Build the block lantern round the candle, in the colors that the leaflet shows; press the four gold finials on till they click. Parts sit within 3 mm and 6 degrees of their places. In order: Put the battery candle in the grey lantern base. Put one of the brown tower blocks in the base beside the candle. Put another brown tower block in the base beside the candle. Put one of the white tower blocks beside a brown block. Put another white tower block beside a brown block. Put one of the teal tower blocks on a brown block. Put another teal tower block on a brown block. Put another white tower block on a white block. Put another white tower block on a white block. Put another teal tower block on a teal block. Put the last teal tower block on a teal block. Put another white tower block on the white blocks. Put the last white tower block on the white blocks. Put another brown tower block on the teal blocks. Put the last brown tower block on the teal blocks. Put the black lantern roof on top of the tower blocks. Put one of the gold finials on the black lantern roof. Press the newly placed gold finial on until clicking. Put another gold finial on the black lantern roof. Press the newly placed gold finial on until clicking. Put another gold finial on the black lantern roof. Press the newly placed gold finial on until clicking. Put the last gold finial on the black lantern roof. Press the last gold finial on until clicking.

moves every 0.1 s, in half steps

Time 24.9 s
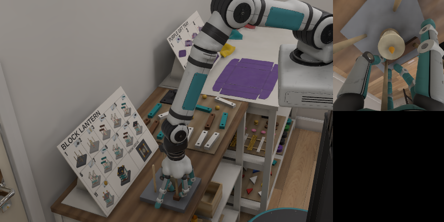C532 R499748523500600500591500459028t500477647i601467639m513518647r487518646l403469642e544596546

R504476502i507498495m501501500l494498496
R501450501l489496491
R500418500i504499496l493497494
R503398503i504499497
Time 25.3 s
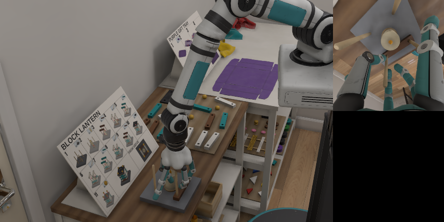C532 R499735523500600500591500459029t500477647i605466636m513518647r487518646l397467638e548589547

R504388507i504499496l490496491
R508394517500504500500
R514426542500516500500
R522464566500530500500i503499497l494498494
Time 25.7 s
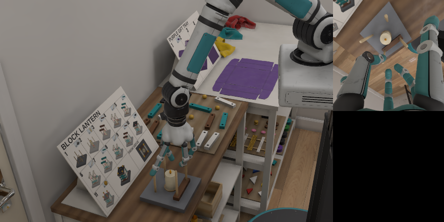C532 R501717529499600500588500452029t500477647i606466636m513518647r487518646l390464632e556573554

R523492571501536499500
R520502560501538499500
R519506553500540500500l498500498
R519506550500540500500
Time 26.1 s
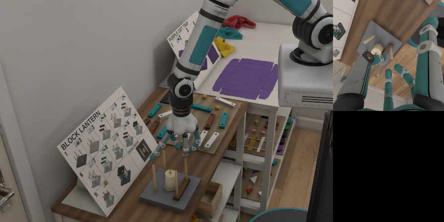C532 R505718542500600500570500429029t500477647i605466636m514518647r487518646l391464632e557569560

R517506552500538500500i505498496
R517508552500538500500l498499498
R517508552500538500500
R517508552500538500500i504499497
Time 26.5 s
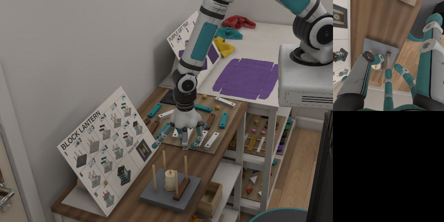C532 R508720553500600500547500412029t500477647i609465633m514518647r487518646l392465633e556568565

R517508552500540500500i504499496l496499496
R519508550500540500500
R517508552501538501500i503499497
R517510552503538500500
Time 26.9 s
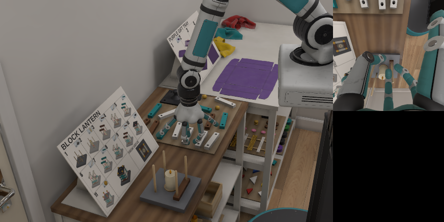C532 R512722563500600500520500402029t500477647i612464630m514518647r487518646l392465633e556567571

R517510552500538500500
R519510550500538500500
R517510552500538500500
R517510552500538500500
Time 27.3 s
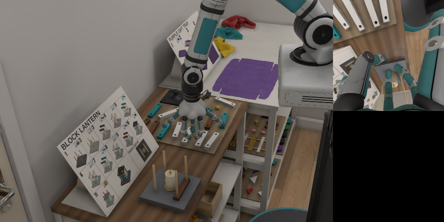C532 R515725574500600500491500400029t500477647i613464629m514518647r487518646l392465633e555568577

R517510552500540500500
R516510550500540500500
R519512550500538500500
R519512550500538500500
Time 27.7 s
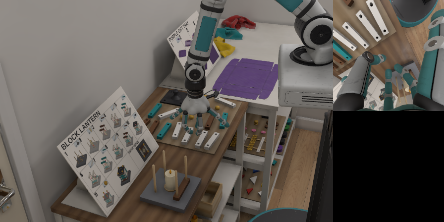C532 R518727585500600499463499407029t500477647i613464629m514518647r487518646l392465633e553569584

R519512550500538500500
R516512550503538500500
R516512550503538500500
R516512550500538500500
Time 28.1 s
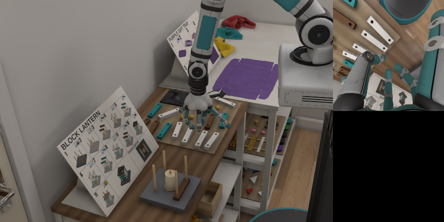C532 R522730595500600500438500422029t500477647i613464629m514518647r487518646l392465633e552570590

R519514550500540500500
R519514550500540500500
R519512550500538500500
R517512552500538500500
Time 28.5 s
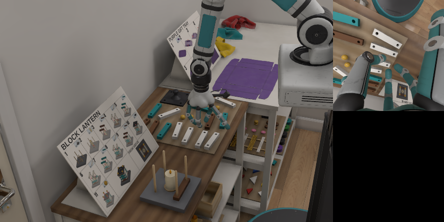C532 R525733606500600500418500443029t500477647i613464629m514518647r487518646l392465633e552572598

R517512552500538500500
R516512550501538501500
R516512550501540501500
R516512550500540500500
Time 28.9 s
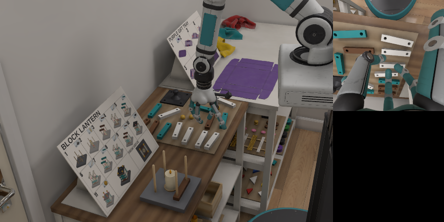C532 R528736617500600500405500469029t500477647i613464629m514518647r487518646l392465633e552575607

R517512549500538500500
R517514549500538500500
R517514549500538500500
R516512550500538500500
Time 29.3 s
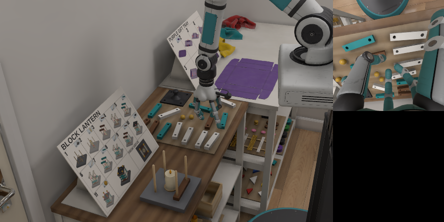C532 R531740627500600500400500497029t500477647i613464629m514518647r487518646l392465633e554578615

R517512552500538500500
R520514555501538499500
R522518566501536499500
R524520578501532501500
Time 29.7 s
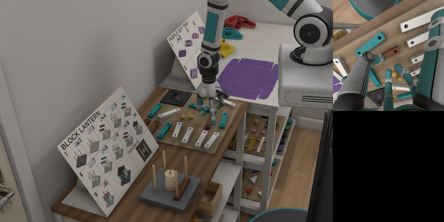C532 R535743640500600500403500525029t500477647i613464629m514518647r487518646l392465633e556581624

R525518572501522501500
R520514555
R510506529
R505502509
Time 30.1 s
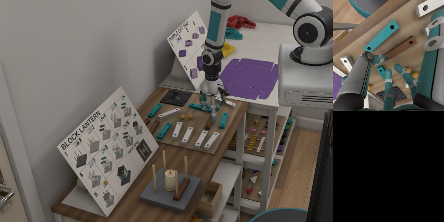C532 R539746650500600500405500531029t500477647i613464629m514518647r487518646l392465633e560585632

hold
R501498499500500500500
hold
R500498500
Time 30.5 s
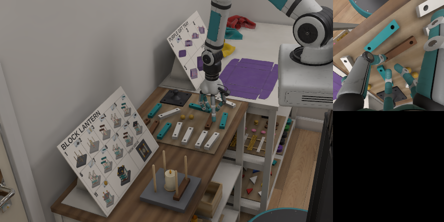C532 R539746650500600500405500531029t500477647i613464629m514518647r487518646l392465633e560585633

R500502500
R501518499
R501536499t500503500m499499500r501499500
R501546499t500506500m497496500r503496500
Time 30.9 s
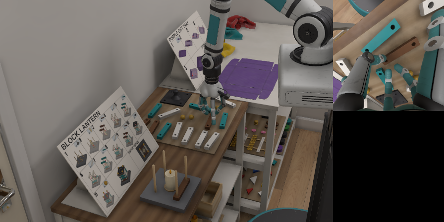C532 R538751650500600500405500531028t500479647i613464629m513518647r487518646l392465633e558589634

R501542499
R501524499t500505500m497496500r503496500
Rt500502499m499499500r500499500
Rt500506497i498501502m499497498r501496498l497499497
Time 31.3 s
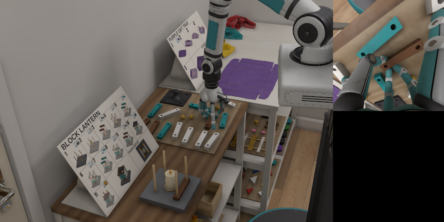C532 R538756650500600500405500531022t500481648i613464629m511516647r489516647l392465633e556594635

Rt500508495i494502505m498495497r502495497l501500500
Rt500508496m498494497r502494497l503501502
Ri494502505l503501503
Ri494502505l502501501
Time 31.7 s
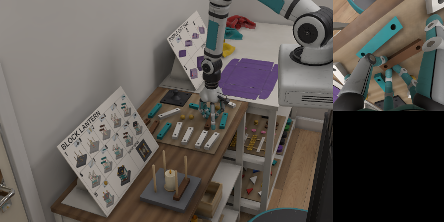C532 R538756650500600500405500531021t500482647i607466634m511516647r490516647l397466638e556594635

R501500499i494502505
Ri494502504l501500501
R501498499i494502504l505502503
Ri494502504m499494498r501494498l506502504
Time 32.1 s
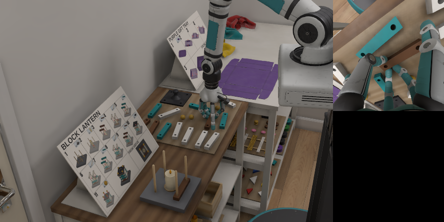C532 R538756650500600500405500531021t500482647i599468640m511516647r490516647l400468639e556594635

Ri494502504l503501502
R501486499l503501502
R501464499
R501434499
